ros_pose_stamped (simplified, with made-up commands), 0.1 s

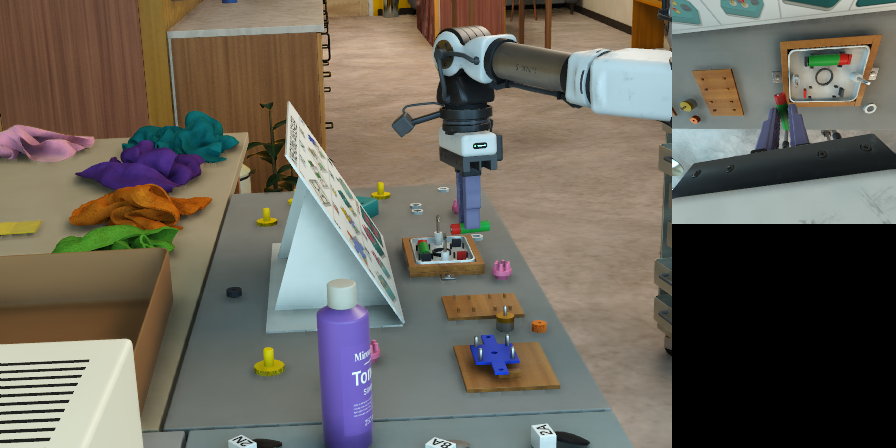R 588 -3 79, 1 8 -100, -7 -99 -8, 14. Base. Camera 1100 1297 497, -23 -93 -29, -97 26 -4
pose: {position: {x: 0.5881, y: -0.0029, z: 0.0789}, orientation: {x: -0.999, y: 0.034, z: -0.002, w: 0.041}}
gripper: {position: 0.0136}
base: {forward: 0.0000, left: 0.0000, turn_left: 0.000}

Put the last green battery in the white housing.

pose: {position: {x: 0.5851, y: -0.0266, z: 0.0839}, orientation: {x: -0.989, y: -0.144, z: 0.006, w: 0.041}}
gripper: {position: 0.0091}
base: {forward: 0.0000, left: 0.0001, turn_left: 0.000}
